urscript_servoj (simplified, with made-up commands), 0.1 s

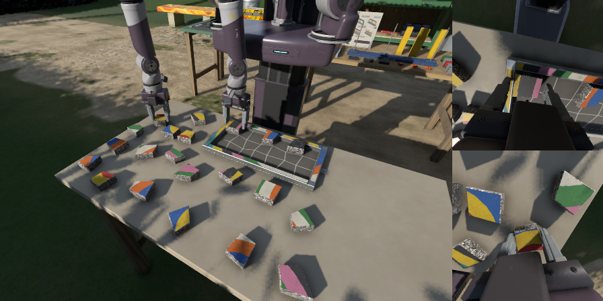R joints 31 49 38 94 -6 -1 -52, 328 -348 835, 0 0 -100, 46 -89 0, 53. L joints -56 50 32 105 -1 -7 -122, 219 -52 845, 0 0 -100, -1 100 0, 70. Torso joints 830. Base. Camera 874 291 1322, -66 -39 -64, -50 86 -1
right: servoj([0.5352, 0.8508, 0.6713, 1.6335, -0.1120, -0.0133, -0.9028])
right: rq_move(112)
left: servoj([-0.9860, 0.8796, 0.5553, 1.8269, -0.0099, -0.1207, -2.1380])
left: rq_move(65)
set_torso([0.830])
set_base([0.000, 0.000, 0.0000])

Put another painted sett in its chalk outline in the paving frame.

right: servoj([0.5244, 0.7928, 0.6172, 1.7415, -0.1008, -0.0090, -0.8727])
right: rq_move(147)
left: servoj([-0.9616, 0.8192, 0.5503, 1.8733, -0.0174, -0.1013, -2.1418])
set_base([0.000, 0.000, -0.0003])
